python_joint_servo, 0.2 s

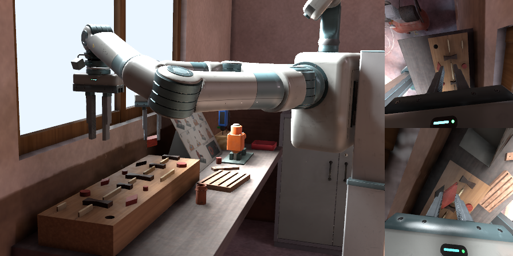R joints 90 2 -86 62 -91 94 -66, 695 59 184, -1 0 -100, -80 -60 1, 37. L joints 88 77 -68 100 93 -110 -53, 504 561 286, 0 0 -100, 97 25 0, 30. Torso joints 690. Base. Camera -373 1515 528, 51 -84 -17, -85 -52 2
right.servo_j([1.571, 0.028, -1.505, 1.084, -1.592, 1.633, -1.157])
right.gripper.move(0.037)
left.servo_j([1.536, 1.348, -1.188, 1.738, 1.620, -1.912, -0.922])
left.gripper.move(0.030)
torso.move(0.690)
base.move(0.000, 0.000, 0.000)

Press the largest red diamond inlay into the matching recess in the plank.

right.servo_j([1.520, -0.101, -1.539, 0.893, -1.636, 1.568, -1.210])
right.gripper.move(0.027)
left.servo_j([1.537, 1.348, -1.188, 1.738, 1.621, -1.913, -0.921])
